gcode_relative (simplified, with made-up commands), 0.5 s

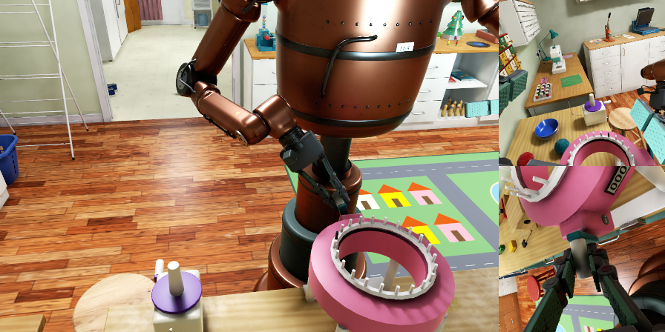R 299 -75 982, 43 58 -69, 4 -78 -63, 19. L 516 52 1320, -8 -99 -14, -90 13 -41, 138. Camera 1007 -358 1557, -83 7 -55, 8 100 1

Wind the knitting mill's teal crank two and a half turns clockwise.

T1 G91 G1 X1.0 Y-25.0 Z-44.1 A0.0 B0.0 C0.0 S0.0
T2 G91 G1 X-0.2 Y-0.7 Z0.1
